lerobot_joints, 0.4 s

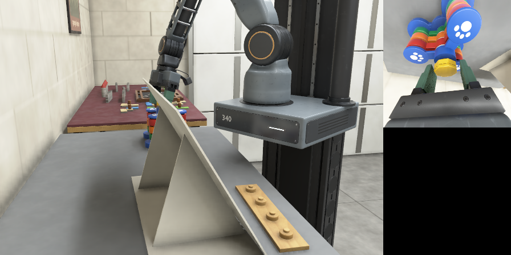R joints 76 25 127 36 31 65, 200 -338 148, 30 4 -95, -12 99 0, 52. Torso joints 594. Base. Camera 924 613 360, -65 -72 -25, -74 68 -1
{"j1.pos": 76.5, "j2.pos": 24.7, "j3.pos": 127.1, "j4.pos": 36.0, "j5.pos": 31.2, "j6.pos": 65.1, "grip.pos": 55, "t1.pos": 593.7, "forward.pos": 0.0, "left.pos": 0.0, "turn_left.pos": 0.0}

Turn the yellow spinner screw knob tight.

{"j1.pos": 76.1, "j2.pos": 25.2, "j3.pos": 125.8, "j4.pos": 31.4, "j5.pos": 32.7, "j6.pos": 61.7, "grip.pos": 56, "t1.pos": 593.8, "forward.pos": 0.1, "left.pos": 0.0, "turn_left.pos": 0.0}
